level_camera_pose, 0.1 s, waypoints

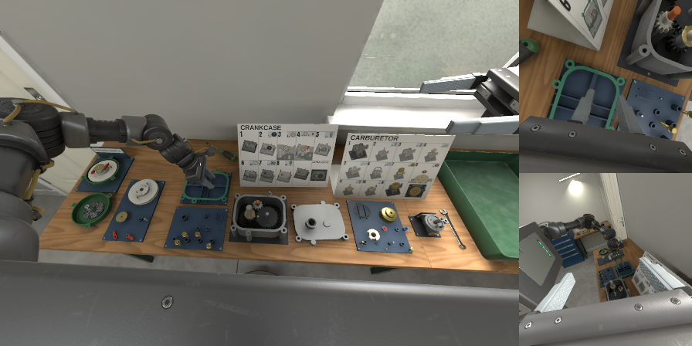R 309 201 275, -96 24 15, 18 8 98, 110. L -194 648 397, 36 93 0, 6 -2 -100, 38. Base. Head 3 56. Camera 750, 0 83 56, 100 0 0
R577550319404524515518508598110 L452662349536593500506498400038 B500500500 E500500

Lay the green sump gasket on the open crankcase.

R578550319 L447664367546589498498499400038 E495497
